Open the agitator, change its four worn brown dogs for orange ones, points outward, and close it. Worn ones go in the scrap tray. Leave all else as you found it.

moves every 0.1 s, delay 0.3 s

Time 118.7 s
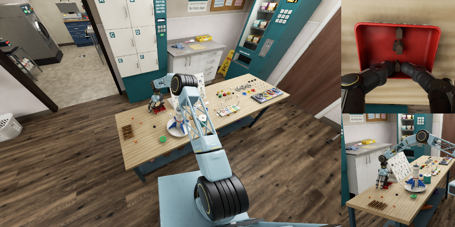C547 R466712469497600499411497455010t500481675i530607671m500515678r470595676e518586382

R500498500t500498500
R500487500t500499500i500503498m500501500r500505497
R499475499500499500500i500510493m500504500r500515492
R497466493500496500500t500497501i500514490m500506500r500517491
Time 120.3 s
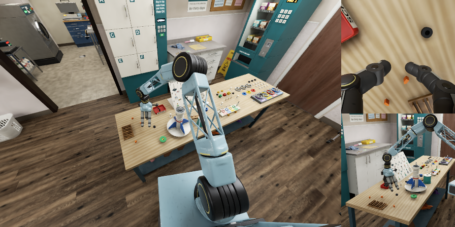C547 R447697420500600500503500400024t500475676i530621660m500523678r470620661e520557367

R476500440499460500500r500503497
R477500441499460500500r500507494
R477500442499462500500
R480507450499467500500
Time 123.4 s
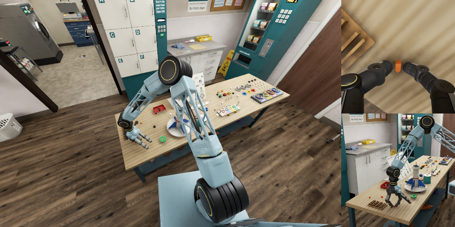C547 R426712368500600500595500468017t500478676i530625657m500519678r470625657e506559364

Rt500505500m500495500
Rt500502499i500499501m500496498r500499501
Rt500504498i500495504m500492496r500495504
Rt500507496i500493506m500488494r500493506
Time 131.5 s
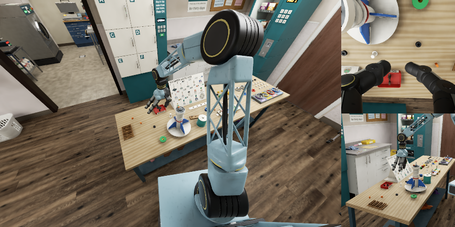C547 R483656414500600499410499456024t500475675i530623658m500523678r470624658e539523336

R447538506501501500500
R447538506501501500500i500502498
R447538506501501501500
R448537506501501501500
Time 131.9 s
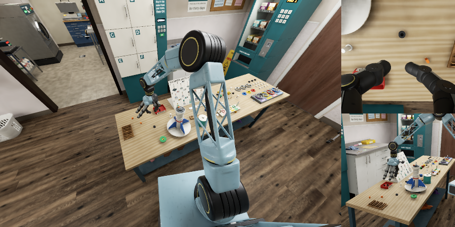C547 R458674416499600499409499458024t500475675i530623658m500523678r470622660e526535349

R452535506
R463528504501501501500
R477520503
R490511502
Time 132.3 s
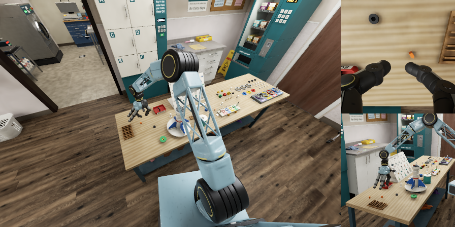C547 R436690419500600499408499460024t500475675i530623659m500523678r470622660e509550358

R496505501
hold
R500500500
hold
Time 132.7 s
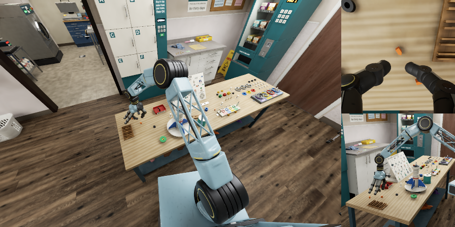C547 R427698420499600499408499461024t500475675i530623659m500523678r470622660e500559361

hold
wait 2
R500498499500508500500
R500496499500517500500
R500495498500530500500
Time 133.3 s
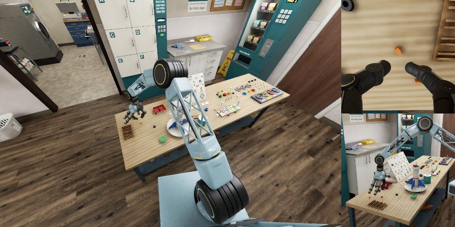C547 R427698420499600500408499461024t500475675i530623659m500523678r470622660e500560362

R500497499500540500500
R500499499500546500500
R500500499500548500500
R500499498500548500500
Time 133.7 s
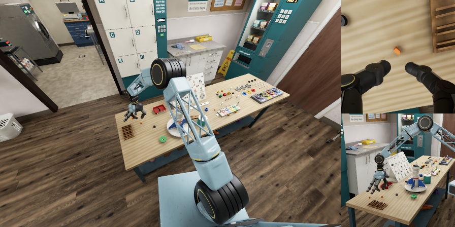C547 R427697419499600500400499493024t500475675i530623659m500523678r470622660e498558359

R501499498500548500500
R500499499500548500500
R500500499500548499500
R500501499501548499500
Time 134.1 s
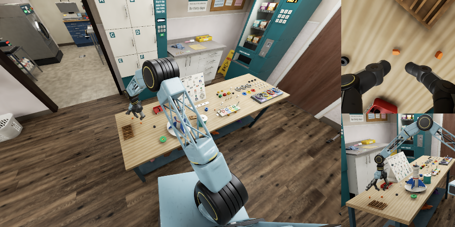C547 R427697419499600500414499552024t500475675i530623659m500523678r470622660e491556353

R500502498501548500500
R500502499500548500500
R500503499500546500500
R500507499500539500500e480506487
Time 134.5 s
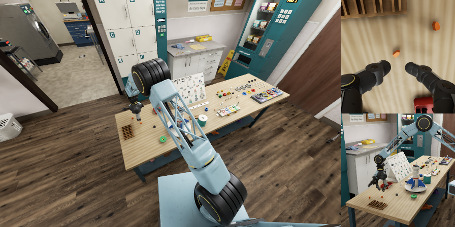C547 R427697418500600501469499595024t500475675i530623659m500523678r470622660e483555347

R500511499501530500500e483508491
R500517499501517500500e489510499
R501521499e493511504
R501515500
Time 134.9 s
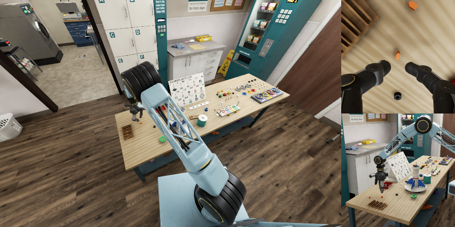C547 R427699418500600500535500594024t500475675i530623659m500523678r470622660e475556341

R500507500
R500502500500500500500
hold
hold
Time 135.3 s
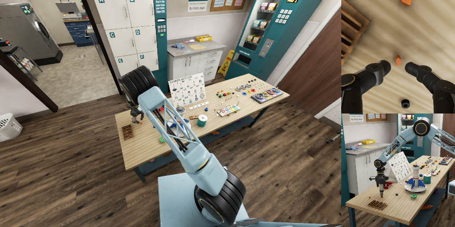C547 R427706418500600501548499587024t500475675i530623659m500523678r470622660e471561341

hold
R501506500
R502514500500501500500
R502517500500502500500
R501515500
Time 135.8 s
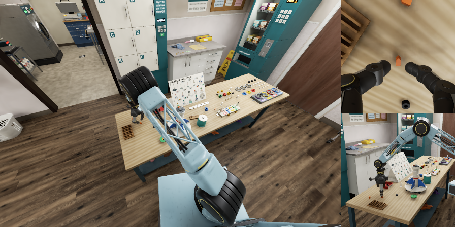C547 R427707418500600501548499587024t500475675i530623659m500523678r470622660e471561342

R501509500500501500500
hold
Rt500500501
hold
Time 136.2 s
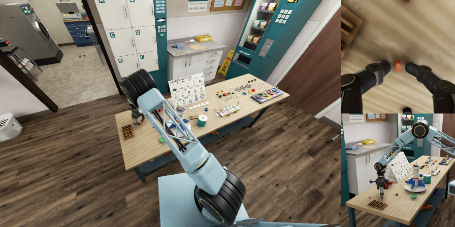C547 R428713418501600501550499587024t500475675i530623659m500523678r470622660e470565344

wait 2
R500500500t500501500i500502498r500503497
Rt500505500m500496500
hold
Rt500505500r500503497
Rt500505500m500496500
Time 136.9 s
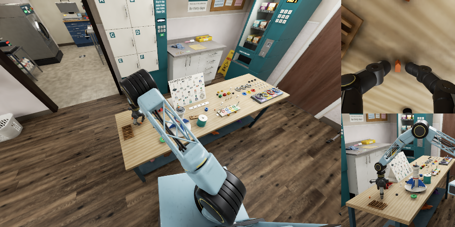C547 R428713418500600501551499586024t500475676i530623659m500523678r470622660e470565344

Rt500505500m500496500
Rt500505500
Rt500505500m500496500
Rt500505500m500496500
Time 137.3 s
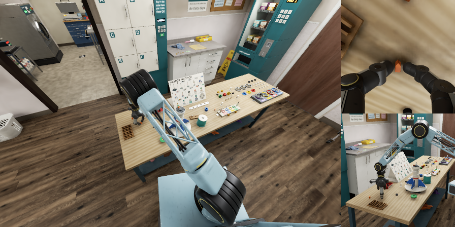C547 R428713418501600501551499586014t500481676i530622659m500518678r470621660e470565344

Rt500501500m500501500
R500501500t500502498i500502498m500496498r500503497
Rt500505497i500498501m500491496r500499500
R500499500t500507497i500494505m500488496r500495504
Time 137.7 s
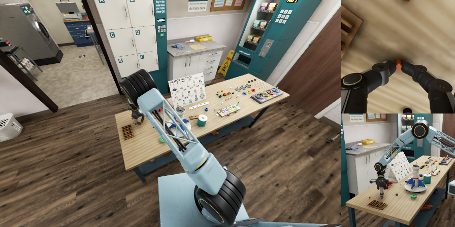C547 R428713418501600501551499586007t500485676i530622659m500515678r470621661e470565344

R500488500i500492506m500490496r500494505
R501475500i500494505r500495504
R503464499i500496503r500496503
R508460498500499500500i500498501
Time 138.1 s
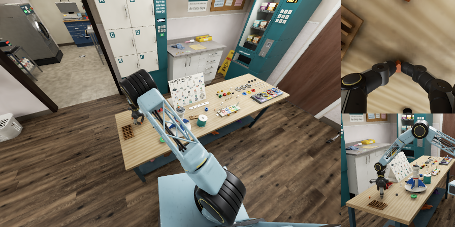C547 R428713418501600501551499586005t500485675i530616665m500514677r470614666e470565344

R520460496500494500500i500498501r500497502
R533461494499488500500
R544464493499484500500i500496502
R549465492499483500500i500495503r500499500
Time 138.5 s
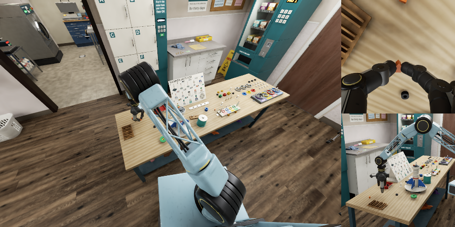C547 R430698417500600501549499587005t500485675i530609670m500514677r470610669e473556339

R550466490499483499500i500495503r500499501
R550465490500483499500i500495503r500497501
R550466491500483500500r500496502
R550466491499483500500
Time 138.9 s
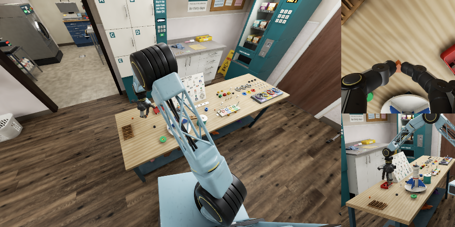C547 R448682414500600501528499596005t500485675i530605672m500514677r470607670e488540335

R551466492499483499500r500495503
R550466491499483499500
R550465491499483499500
R550465491499483499500
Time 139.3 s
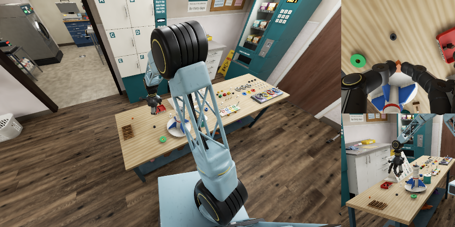C547 R469668410499600502503498600005t500485675i530601674m500514677r470604672e505526329

R549466491499483499500
R549466491499484500500
R550467491499484500500
R546472492499484499500
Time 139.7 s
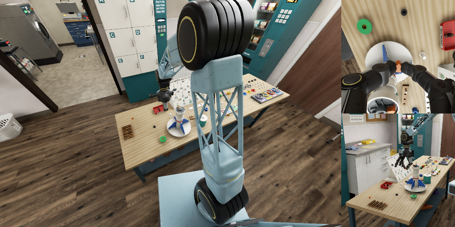C547 R491653406499600502477498597005t500485675i530601674m500514677r470600675e521516319

R531489495499489499500
R515505498500495499500
R505510500
R502505500
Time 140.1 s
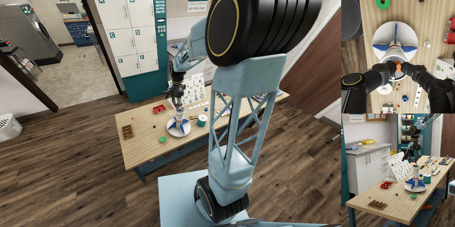C547 R510641403499600501455498589005t500485675i530601674m500514677r470600675e533510308

hold
hold
hold
hold
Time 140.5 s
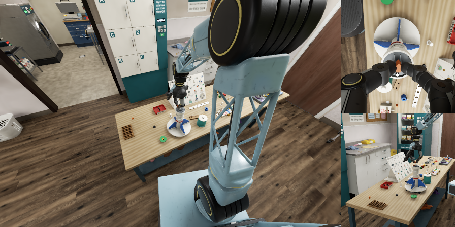C547 R513643403500600501453499588005t500485675i530601674m500514677r470600675e534509308

R500507500496497498500
R500515500492495496500
R499518502490496495500
R499515502491498495500
R499511501494500496500
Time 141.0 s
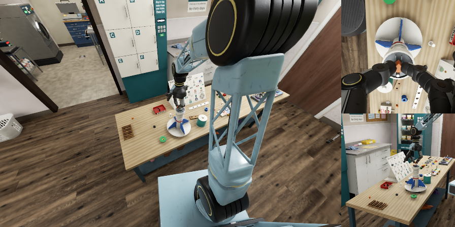C547 R513645403502600497451503587005t500485675i530601674m500514677r470600675e534510310

R499508501496500498500
R500504501
R500501501500501500500
R500501501500502500500
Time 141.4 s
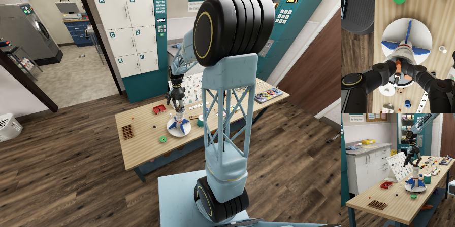C547 R513651403508599487449515585005t500485675i530601674m500514677r470600675e530515320

R499500502500503500500
R500501502500505500500
R500501502501507500500
R500501501
